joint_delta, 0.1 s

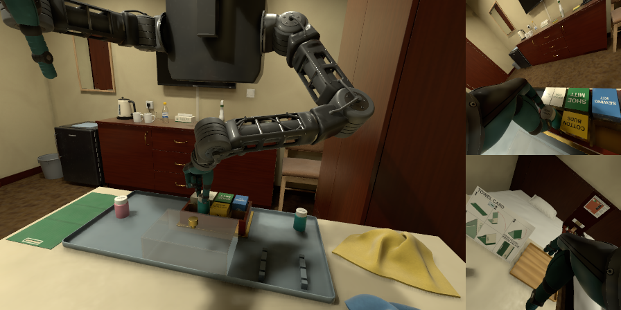R joints 90 33 -83 94 -122 79 -118, 629 -92 1212, 0 0 -100, 100 0 0, 96, tips 15 -12 123, 21 106 124, 4 106 125, -13 107 122. L joints 39 34 -74 103 85 -77 -80, 302 47 896, -3 1 -100, 75 67 -2, 12, tips 16 -29 124, 15 -67 125, 6 -45 63, -10 -43 56. Torso joints 488. Camera 862 239 1204, -94 -18 -30, -20 98 4

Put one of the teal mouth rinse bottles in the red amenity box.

L497498498492498504493488t502483495i502516495m500501501r500501501
